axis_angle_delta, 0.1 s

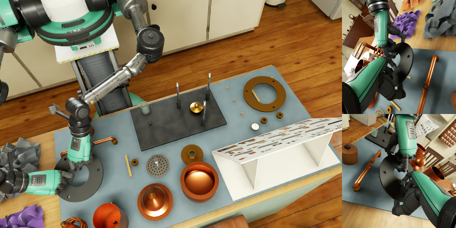R 607 -186 84, -11 5 -99, 18 98 3, 26, tips 15 17 109, 17 72 107, 6 45 63, -10 42 56, -22 41 51. L 556 -84 98, -6 13 -99, -77 62 12, 22, tips 16 -24 105, 17 -77 108, 6 -45 62, -10 -43 56, -22 -42 51. Base. Camera 982 145 929, -51 11 -85, 31 95 -7

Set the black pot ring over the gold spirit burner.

right position: 0.2 0.2 4.5; rotation: 0.73 -0.32 -0.60 0.7; gripper: 1.1; thumb: 0.5 3.2 -1.4; index: 0.6 -2.8 -1.6; middle: 0.0 0.0 0.1; ring: 0.0 0.0 0.1; little: 0.1 -0.1 0.1
left position: -0.2 -0.1 4.2; rotation: -0.33 -0.25 -0.91 0.8; gripper: 0.8; thumb: 0.2 -2.7 -1.1; index: 0.5 3.1 -1.6; middle: 0.0 0.0 0.0; ring: 0.0 0.0 0.0; little: 0.0 0.0 0.0
base: 0.0 0.0 0.0
